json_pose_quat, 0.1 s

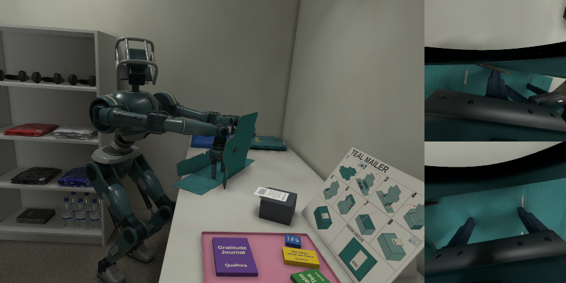R 546 13 15, 2 0 -100, 6 -100 0, 95. L 590 139 54, 28 -38 -88, -2 -92 39, 0. Base. Camera 1107 -1132 502, -45 86 -25, 87 48 7
{"right": {"position": [0.546, 0.013, 0.015], "rotation": [0.001, 0.999, 0.032, 0.011], "gripper": 0.095}, "left": {"position": [0.590, 0.139, 0.054], "rotation": [0.200, 0.969, 0.019, 0.141], "gripper": 0.000}, "base": [0.000, 0.000, 0.000]}

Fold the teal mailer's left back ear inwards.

{"right": {"position": [0.543, 0.012, -0.003], "rotation": [0.010, 0.999, 0.041, 0.006], "gripper": 0.096}, "left": {"position": [0.575, 0.157, 0.054], "rotation": [0.196, 0.971, 0.018, 0.134]}}
